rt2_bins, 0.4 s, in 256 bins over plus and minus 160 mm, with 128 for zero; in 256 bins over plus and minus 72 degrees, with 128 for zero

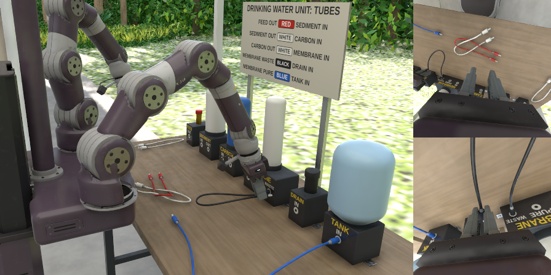R 538 -123 84, 30 -8 -95, 23 97 -1, 14. L 274 276 251, 22 -21 -95, 4 98 -21, 29. Base. Camera -117 -1023 636, 43 84 -32, 89 -45 2

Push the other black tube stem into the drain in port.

0 144 126 129 128 128 148 255 128 128 128 128 128 128 177 128 128 128
